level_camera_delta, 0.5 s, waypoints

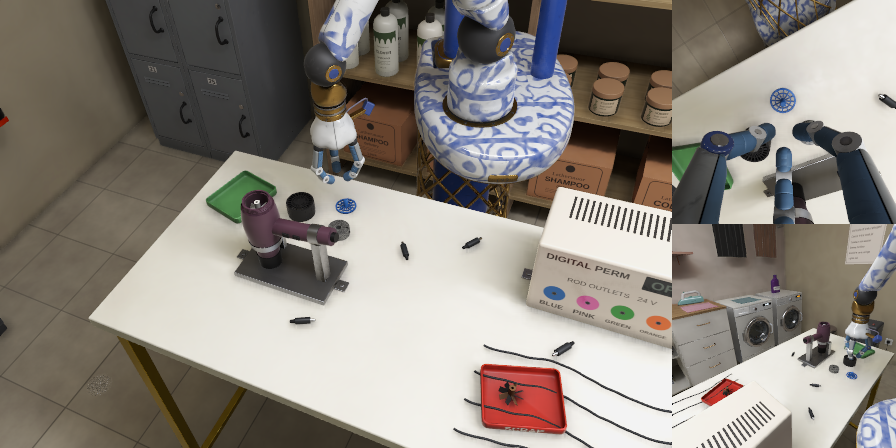R -68 830 961, 1 100 0, 16 0 -99, 22, tips 0 -19 146, 16 10 146, -17 9 146. Base. Camera 935, -6 71 70, 100 9 0

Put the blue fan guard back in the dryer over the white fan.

R509541510500496500501t500501500i500500500m500500500 B500500500
